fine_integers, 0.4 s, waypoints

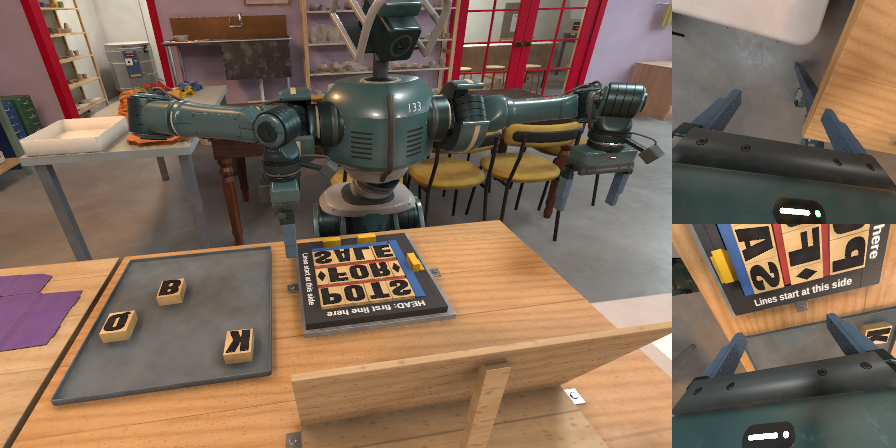R 355 -247 107, 0 1 -100, 100 2 0, 110. L 340 381 115, 0 1 -100, 2 -100 -1, 110. Base. Camera 978 -230 482, -86 10 -50, 13 99 -2
35492,-24721,10702,-21908,-22433,-143,11000,34028,38109,11479,-31352,-292,9,11000,0,0,0

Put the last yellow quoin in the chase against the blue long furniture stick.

34381,-34047,11003,-21945,-22445,-58,11000,34031,38111,11472,-31341,-292,3,11000,3,-3,-1
